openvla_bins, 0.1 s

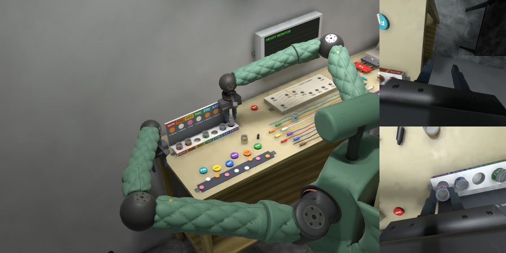R 208 -44 2012, 12 79 60, -88 37 -31, 31. L -135 179 1762, 12 79 61, -88 37 -31, 45. Base. Camera 1279, -12 -79 -61

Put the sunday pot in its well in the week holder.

129 133 131 128 128 128 61 134 126 130 128 128 128 105 128 128 128
